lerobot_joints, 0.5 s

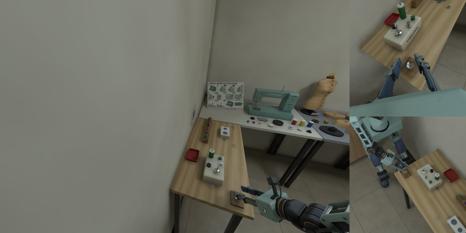R joints 59 34 28 141 92 31 11, 430 -23 81, 53 50 -68, 68 -73 0, 45. Torso joints 284. Camera 5 164 704, 81 28 -52, 32 -95 0
{"j1.pos": 58.9, "j2.pos": 33.6, "j3.pos": 27.7, "j4.pos": 140.8, "j5.pos": 91.7, "j6.pos": 31.0, "j7.pos": 11.1, "grip.pos": 33, "t1.pos": 283.9}

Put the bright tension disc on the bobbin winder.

{"j1.pos": 57.9, "j2.pos": 39.8, "j3.pos": 25.8, "j4.pos": 139.5, "j5.pos": 97.2, "j6.pos": 30.3, "j7.pos": 1.9, "grip.pos": 31, "t1.pos": 283.9}
